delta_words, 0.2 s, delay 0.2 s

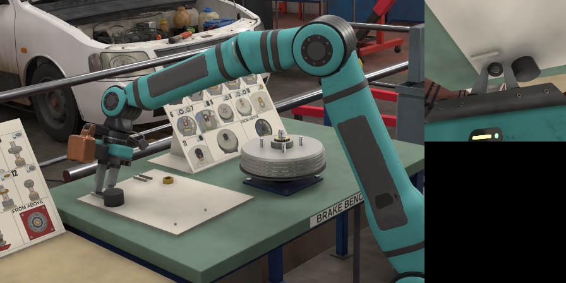R -310 641 1672, -26 92 -29, 74 0 -68, 32. Camera 1466, -2 30 95, 100 5 0

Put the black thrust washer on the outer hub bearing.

R up 18 tipaway 0 close 5
